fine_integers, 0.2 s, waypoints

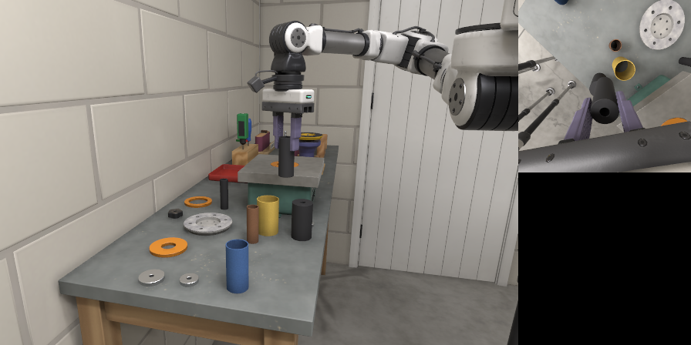R 613 24 231, -1 0 -100, 99 -13 -1, 35. Base. Camera 205 700 377, 56 -78 -26, -81 -58 0
61343,2386,23139,-23612,-20660,55,3472,0,0,0

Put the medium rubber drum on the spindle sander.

64220,-2255,25169,-23663,-20689,68,2922,5,0,0
